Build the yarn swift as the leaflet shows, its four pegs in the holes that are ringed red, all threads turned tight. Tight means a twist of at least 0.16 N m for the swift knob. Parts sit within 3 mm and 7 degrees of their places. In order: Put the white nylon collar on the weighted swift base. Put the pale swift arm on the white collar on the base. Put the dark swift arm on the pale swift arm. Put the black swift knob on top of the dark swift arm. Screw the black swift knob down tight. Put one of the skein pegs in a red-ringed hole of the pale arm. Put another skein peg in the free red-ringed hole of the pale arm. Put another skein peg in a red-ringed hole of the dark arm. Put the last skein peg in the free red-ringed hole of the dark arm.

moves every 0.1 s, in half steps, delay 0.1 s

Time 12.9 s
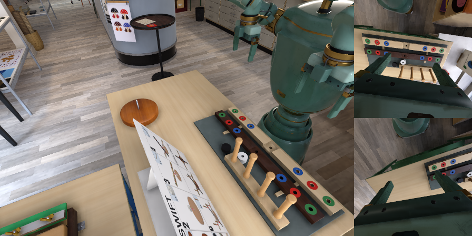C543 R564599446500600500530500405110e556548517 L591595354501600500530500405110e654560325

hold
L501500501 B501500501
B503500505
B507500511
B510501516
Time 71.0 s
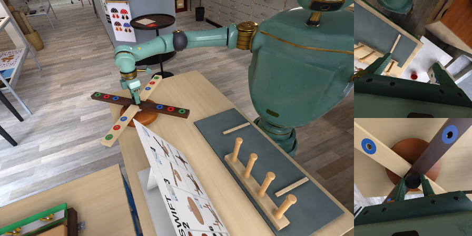C543 R441639425500600500551500414037e495590473 L612595310501600500569500427110e681560311

hold
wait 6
R500498500500500500514
R500498500500500500510
hold
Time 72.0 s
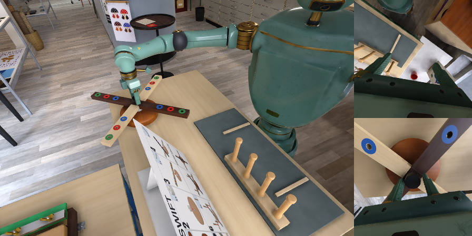C543 R441639425500600500551500414051e494590472 L612595309501600500569500427110e681560311

R501502501501470501500
R504504501501426501500
R503502500500398500500
R500500500500390500500
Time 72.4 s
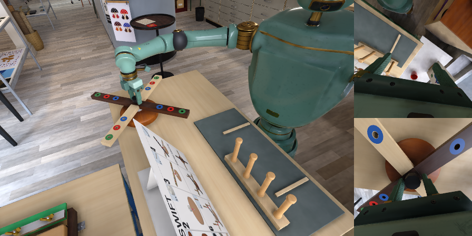C543 R441640425499600500583501445047e495589473 L612595310501600500569500427110e681560311

R500498500500390500500
R501498501500390500500
R500498503500390500500
R499498501500390500500
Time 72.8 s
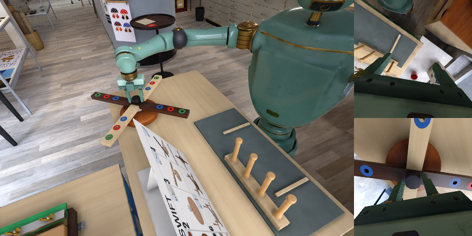C543 R441639425499600500597501522047e495587473 L612595309501600500569500427110e681560311

R500498500500390500500
R500498500500390500500
R500498503500390500500
R501498501500392500500
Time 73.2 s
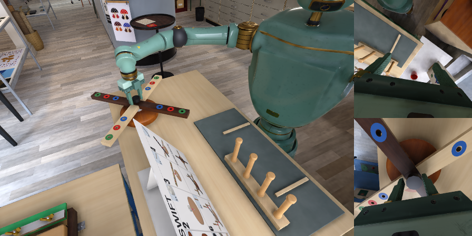C543 R441640425499600500551501586047e495585473 L612595309501600500569500427110e681560311

R500496500500392500500
R500498500500390500500
R500498500500390500500
R500498500500390500500
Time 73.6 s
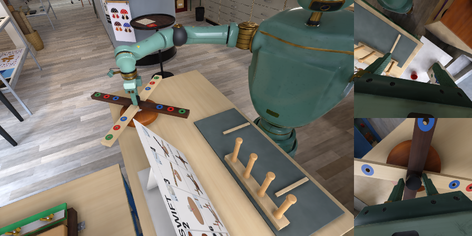C543 R441639425499600499474500596047e495583473 L612595309501600500569500427110e681560311

R500498500500390500500
R500498500500390500500
R501498501500390500500
R501498501500390500500
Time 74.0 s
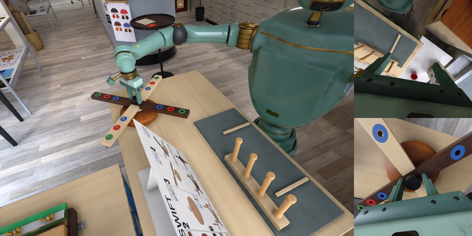C543 R441639424499600499417500556047e495582473 L612595309501600500569500427110e681560311

R501498501500390500500
R500498500500390500500
R500498500500390500500
R500498500501390499500
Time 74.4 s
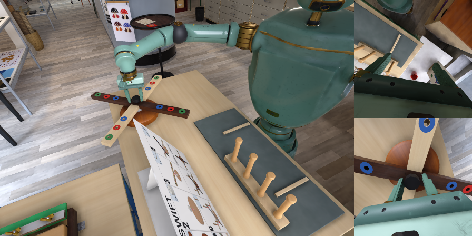C543 R441639425500600499405499469047e495581473 L612595309501600500569500427110e681560311

R500498500501390499500
R501498501500392500500
R500498503500392500500
R500498503500392500500
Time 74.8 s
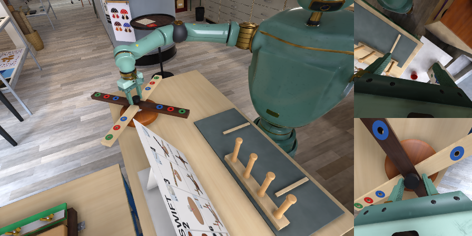C543 R441639425500600500456500410047e495579472 L612595310501600500569500427110e681560311

R500498500500422500500
R500498500500464500500
hold
R501498501500500500460
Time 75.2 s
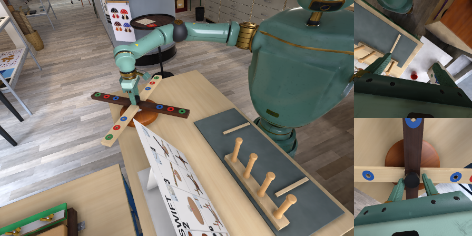C543 R441639425500600500490500400047e495579472 L612595310501600500569500427110e681560311

R501500501500502500460
R501500499500502500490
R501500499500500500490
R501500499500502500490
R501500499500532500500
